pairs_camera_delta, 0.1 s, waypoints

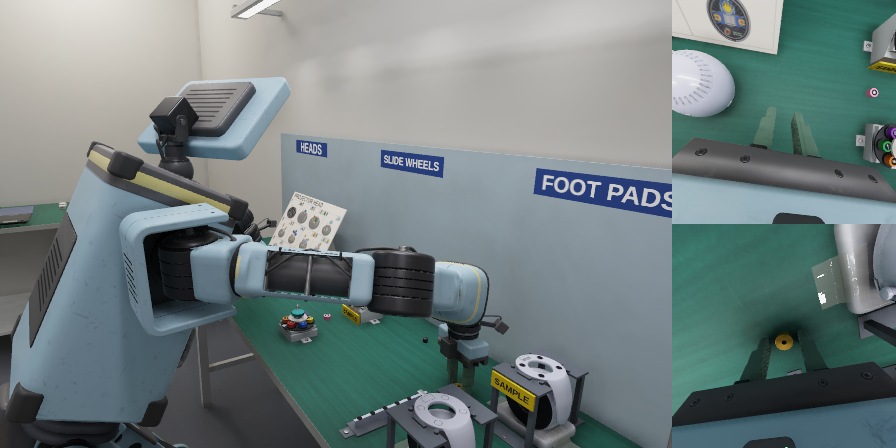R 268 349 939, 0 97 22, 35 21 -91, 39. L -199 154 1374, 44 79 42, 43 22 -88, 23. Base. Camera 578, 1 -97 -24

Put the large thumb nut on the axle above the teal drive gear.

R: position x=+0 y=+0 z=+0 rotation rx=+0.2 ry=-0.4 rz=-0.1 grip=-39 | L: position x=+0 y=+0 z=-1 | base forward=+0 left=+1 turn_left=+0.0
